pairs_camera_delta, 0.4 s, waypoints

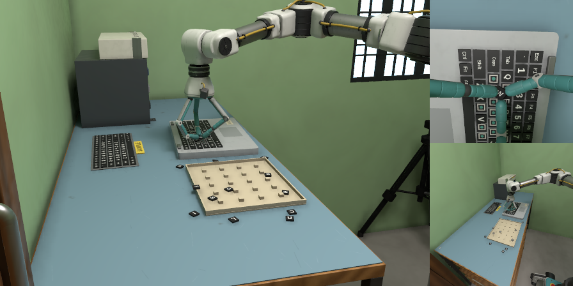R -43 4 1222, 0 95 32, -95 -10 30, 13, tips 0 -12 167, 12 6 168, -12 7 168. Base. Camera 415, 0 -95 -33

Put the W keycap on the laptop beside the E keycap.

position x=-7 y=-1 z=+0 rotation rx=+0.4 ry=+44.7 rz=+15.1 grip=-13 thumb thumb_x=+0 thumb_y=+4 thumb_z=-2 index index_x=-6 index_y=-3 index_z=-4 middle middle_x=+5 middle_y=-3 middle_z=-3 | base forward=+0 left=+0 turn_left=+0.0
